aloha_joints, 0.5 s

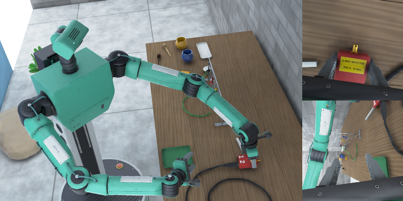R joints 72 5 -76 52 -39 64 -12, 663 175 197, -32 91 -28, 36 -16 -92, 54. L joints 71 37 -74 45 -112 76 57, 780 478 33, 11 12 -99, 75 -66 1, 60. Torso joints 643. Camera 1469 -599 1562, -60 45 -66, 66 75 -10
[1.235, 0.643, -1.289, 0.782, -1.952, 1.333, 0.996, 0.54, 1.250, 0.088, -1.334, 0.914, -0.679, 1.119, -0.201, 0.49, 0.643]

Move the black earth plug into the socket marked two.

[1.227, 0.633, -1.291, 0.763, -1.953, 1.323, 0.990, 0.45, 1.250, 0.088, -1.334, 0.913, -0.679, 1.120, -0.201, 0.49, 0.643]
